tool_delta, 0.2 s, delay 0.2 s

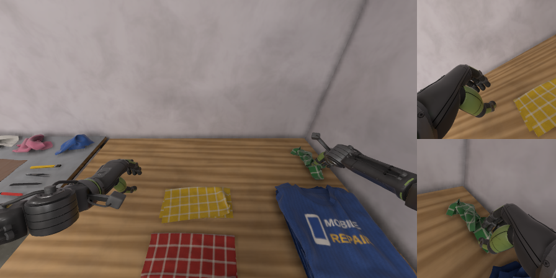R 511 532 546, -11 92 37, 84 -11 52, 22, tips 15 28 125, 21 65 126, 4 66 125, -13 66 122, -28 68 110. L -233 403 332, 17 89 42, 0 42 -91, 34, tips 15 -22 124, 21 -71 126, 4 -71 125, -13 -72 122, -28 -74 109. Base. Head 0 36. Camera 1405, 0 59 81, 100 0 0

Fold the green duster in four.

R502503502496510528499t500500500i500500500m500500500r500500500l500500500 L500500500500500500499t500500500i500499500m500499500r500500499l500500500 B500500500 E500501
